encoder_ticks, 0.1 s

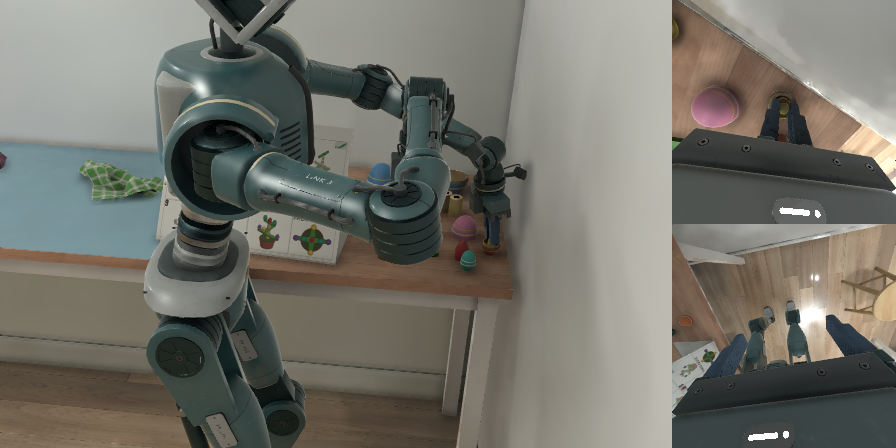R joints 92 40 -77 125 100 -101 86, 340 -122 1106, 1 0 -100, 0 -100 0, 110. L joints 66 45 -87 72 -109 64 -133, 559 325 843, 17 4 -98, 27 -96 0, 13. Torso joints 464. Base. Camera 230 -1287 1708, -1 88 -47, 100 3 3
3099,2502,1174,3472,3182,899,3030,110,2804,2558,1055,2864,804,2782,537,13,464,0,0,2048

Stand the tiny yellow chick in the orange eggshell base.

3099,2502,1174,3472,3182,899,3030,110,2803,2560,1055,2863,805,2780,534,12,464,0,0,2048
